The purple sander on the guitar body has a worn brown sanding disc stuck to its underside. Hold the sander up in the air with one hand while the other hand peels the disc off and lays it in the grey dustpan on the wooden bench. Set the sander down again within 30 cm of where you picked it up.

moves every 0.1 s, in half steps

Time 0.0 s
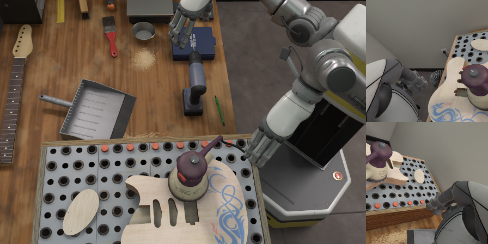C561 R522711442501600500434500425104t509490633i525612635m507613635r489613631e544710531 L561703355500600500566500575104t509510633i525388635m506387635r489387631e651678334

R504498500 L504498500
R504498502
Re489512490
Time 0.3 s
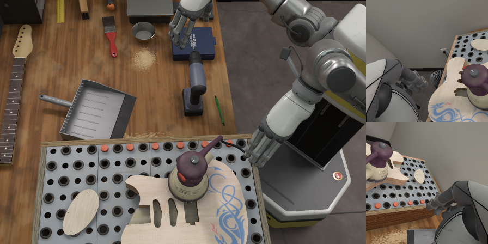C561 R522711442501600500434500425104t509490633i525612635m507613635r489613631e544710531 L561703355500600500566500575104t509510633i525388635m506387635r489387631e651678334

Re481522484
Re477524478
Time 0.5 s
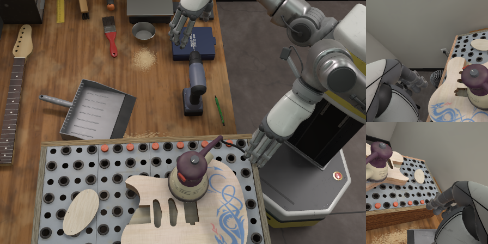C561 R522711443501600500434500425104t509490633i525612635m507613635r489613631e541713529 L562703355500600500566500575104t509510633i525388635m507387635r489387631e651678334

Re474528475
Re470532469
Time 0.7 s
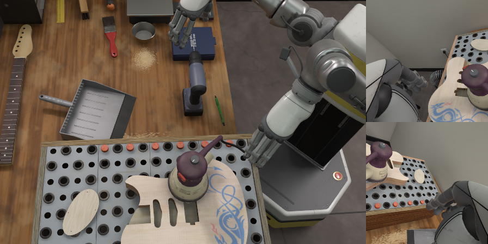C561 R522711443501600500434500425104t509490633i525612635m507613635r489613631e539716526 L561703355500600500566500575104t509510633i525388635m506387635r489387631e651678334

Re469536463 L504498502
Re468536459
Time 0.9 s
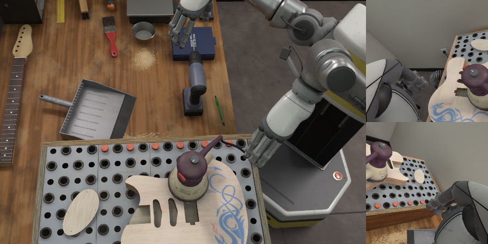C561 R522711442501600499434500425104t509490633i525612635m507613635r489613631e535720523 L561703355500600500566500575104t509510633i525388635m506387635r489387631e651678334

R502498501500502500500e471534458 Lt500499500i500501500m500501500r500501500
R503498497501508498500e489506482 L503500499501500503500t501496501i500505501m500505500r500505500
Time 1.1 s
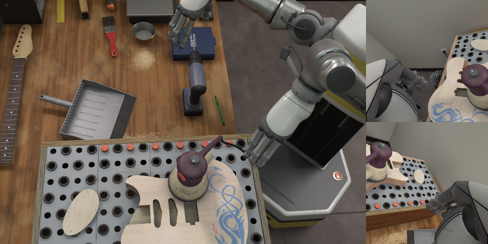C561 R522711442501600499434500425104t509490633i525612635m507613635r489613631e532723518 L561703355500600500566500575104t509510633i525388635m507388635r489387631e651678334

R503500493502518496500e513470515 L503502499503500503500t500490502i500506501m500504500
R502502486501536494500e538430542 L503506497506500507500t500498500i500501500m500501500r500501500
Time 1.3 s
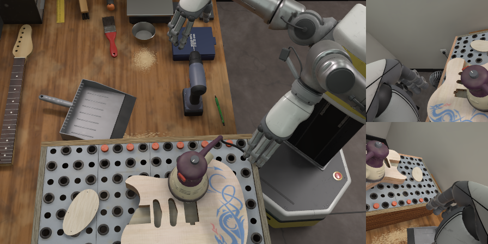C561 R522711442503600500429502429104t509490633i525612635m507613635r489613631e533720519 L561703355499600501566500575098t509506634i525392636m506391635r489391631e651678333

R501506478500552491500e547406537 L502510496507500510500t500499500i500499500m500501500r500501500
R499506479501554489500e528424511 L499512493508500510500t500488501i500507501m500505500
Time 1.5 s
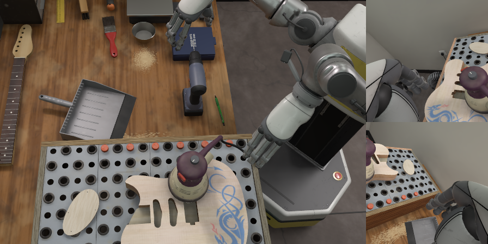C561 R522712439506600500418505444104t509490633i525612635m507613635r489613631e539710524 L561704355496600503566501576097t510505634i525391636m506391635r489391631e652680331

R497506483499550488500e490476473 L497512492509500509500t500501500i500501500m500501500r500501500
R495506482498548490500e469502453 L494514493509500509500
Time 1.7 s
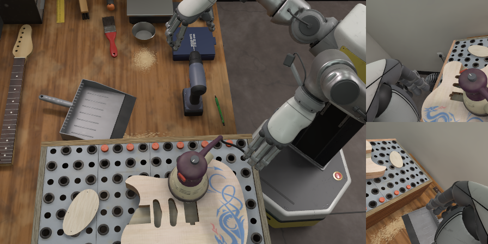C561 R522712437510599498409509460104t509490633i525612635m507613635r489613631e538706521 L560706354492599506565500576086t511498635i525397636m506394635r489392631e653682329

R496508480500548491500e467504447 L494512495508500510500m500498500
R499506479500550491500e481482456 L498514495509500513500
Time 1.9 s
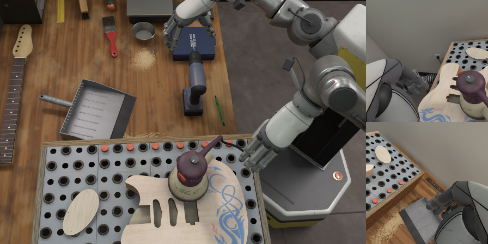C561 R521714435514599496403513477104t509490633i525612635m506613635r489613631e535707516 L558707354489599510566500575096t510505634i525393636m506392635r489391631e654684327

R501506478501552489500e497458468 L499516493511500514500
R503504479501554489500e507444475 L498518490513500515500
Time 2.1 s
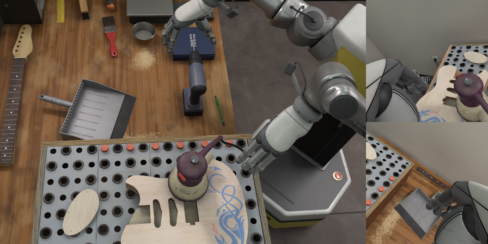C561 R520715433517598493401517497104t509490633i525612635m507613635r489613631e534702513 L558709353484598513566501576096t509505634i525393636m506392635r489391631e655687324

R500506480501554489500e509444476 L495520491515500516500
R496508480501556489500e509444471 L493522490515498516500
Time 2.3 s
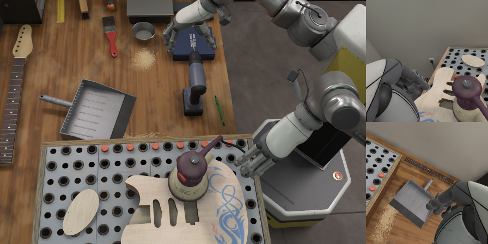C561 R521715430519598490404521517104t509490633i525612635m507613635r489613631e536696510 L557711352478596519565500576097t509505634i525393636m506392635r489391631e657691321

R497510479501560487500e509444467 L493522492514498517500
R498510475500568487500e511440457 L491526491517500521500
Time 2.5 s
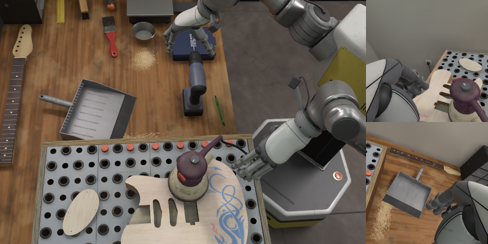C561 R520717428521597486411525538104t509490633i525612635m507613635r489613631e537690507 L555714352472593523565500576097t509505634i525393636m506392635r489391631e659695318

R500506471499580488500e510442450 L491532487519500522500
R504502469498586490500e508448444 L490534484519500524500
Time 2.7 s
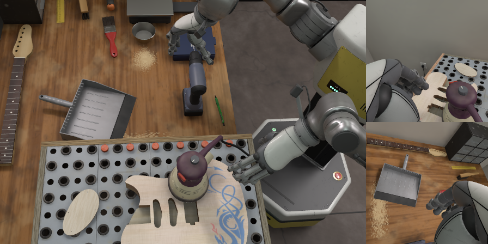C561 R519717425521596479427530561104t509490633i525612635m507613635r489613631e538684502 L553717351465589529565501576097t509505634i525393636m506392635r489391631e661700315

R506500468496586494500e508456444 L489534486521500525500
R508496468496586498500e506464445 L488534488521498525500
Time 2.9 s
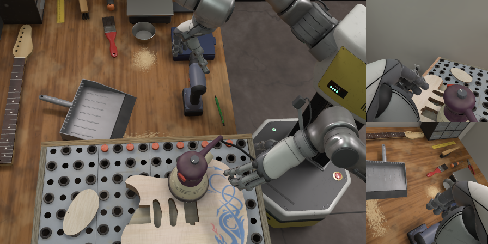C561 R520718421515595472451532581104t509490633i525612635m506613635r489613631e539679497 L551721349457583536565501576097t509505634i525393636m506392635r489391631e663707311

R508492468496586498500e508464444 L490534489521498525500
R509492467496586500500e509466447 L489534490519500524500
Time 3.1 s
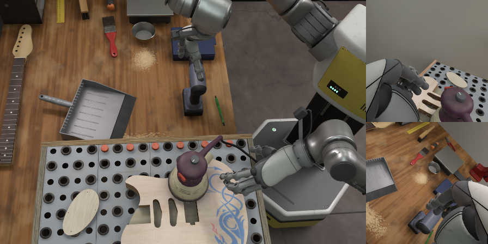C561 R520717417506594467480533592104t509490633i525612635m507613635r489613631e540675491 L550724348449576542564501577097t509505634i525393636m506392635r489391631e666714309

R512492466496586500500e506478450 L490536489519500524500
R512490464496586500500e500486452 L488536488521500525500
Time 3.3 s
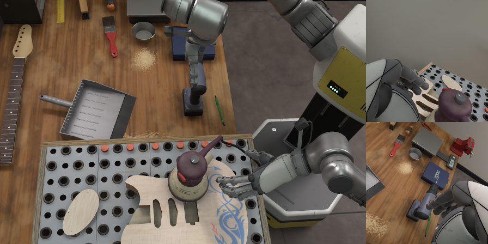C561 R520716413495594466510535593104t509490633i525612635m506613635r489613631e541672487 L548728347443568547564501577097t509505634i525393636m506392635r489391631e668721307

R510490465496586500500e500490453 L488536488522500524500
R510488465496586498500e500492458 L488534488522498524500
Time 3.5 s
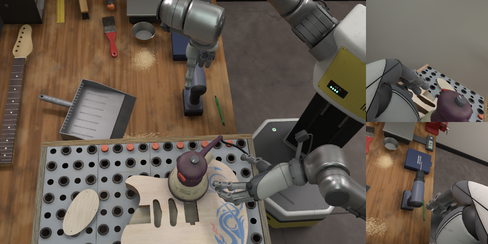C561 R521715409483593468539536585104t509490633i525612635m506613635r489613631e541671482 L546732346438559552564501577097t509505634i525393636m506392635r489392631e670729305

R513482467496586498500e502492461 L488536488519498524500
R516472470497586497500 L487536490519500524500
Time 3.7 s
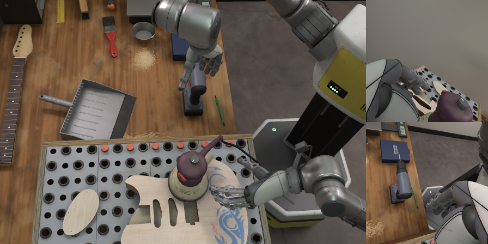C561 R521713405475593474565536567104t509490633i525612635m506613635r489613631e542670479 L544735345433549555564501577097t509505634i525393636m506392635r489392631e671737305

R518464471497586497500 L487536490521500525500
R519456474498586495500 L487536490521498525500
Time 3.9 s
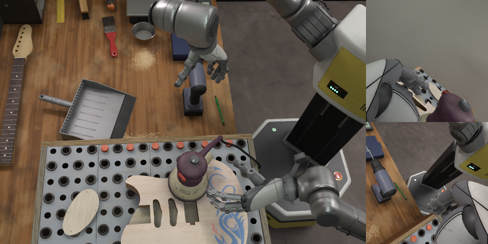C561 R523710403469593483583536542104t509490633i525612635m507613635r489613631e542668476 L542739344429538559564500577097t509505634i525393636m506392635r489392631e672745305

R520452476499586493500 L487536490519498524500
R520450476499586493500 L486536491519500524500
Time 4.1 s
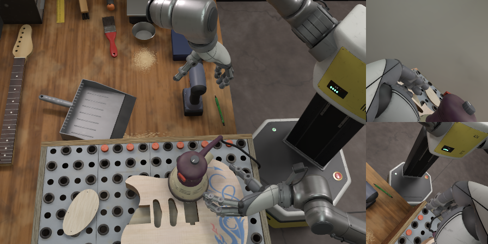C561 R524705400467594494593533514104t509490633i525612635m506613635r489613631e543667474 L540742343426528561564501577097t509505634i525393636m506392635r489392631e673753306

R520452476497586492500 L486534491520498523500
R520452476496586494500 L488530492519498522500
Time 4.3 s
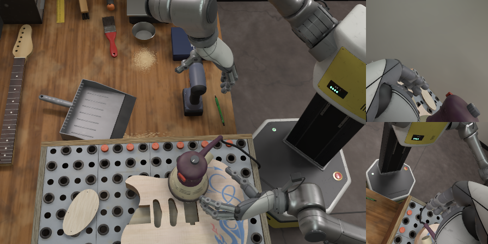C561 R526700398470595504594531483104t509490633i525612635m506613635r489613631e545666473 L538746342424517563563500577097t509505634i525393636m506392635r489392631e673761309

R516452479498584495500 L490526493516498518500
R516456481498574495500e506492496 L494520495511500514500
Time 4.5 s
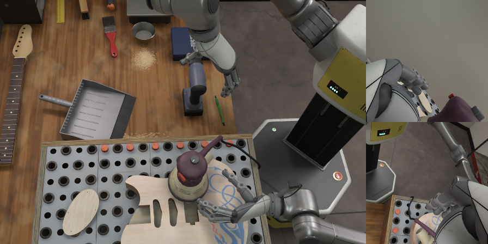C561 R528695396474596513584529454104t509490633i525612635m507613635r489613631e546664474 L537748341423508563563500578097t509505634i525393636m506392635r489392631e673767311

R514464484498562495500 L495516496508500510500
R509476491499544497500 L497510497506498507500
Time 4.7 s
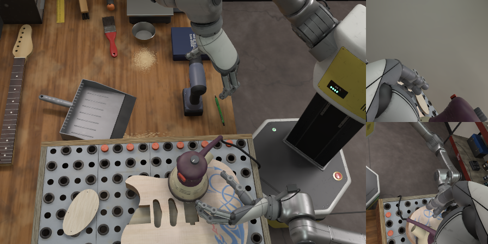C561 R529691394480596518571527435104t509490633i525612635m506613635r489613631e547663474 L536750340423503563563500577097t509505634i525393636m506392635r489392631e673770312

R507484494498526499500 L500504500505498504500
hold
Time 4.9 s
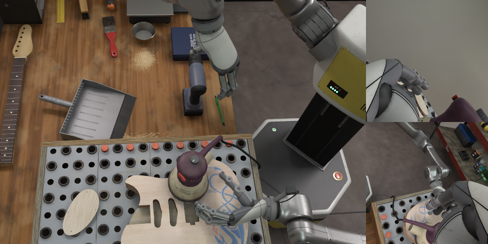C561 R530689393483596520564526428104t509490633i525612635m507613635r489613631e548662474 L536751340422500563563500578097t509505634i525393636m506392635r489392631e673772313

R504496502500502500500
R504498502500500500500
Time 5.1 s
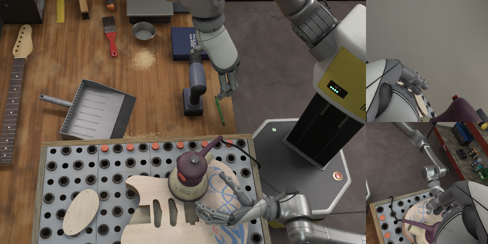C561 R530689393483597520563526427104t509490633i525612635m507613635r489613631e548662475 L536751340422500563563500578097t509505634i525393636m506392635r489392631e673772313

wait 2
L504498502
R506498501
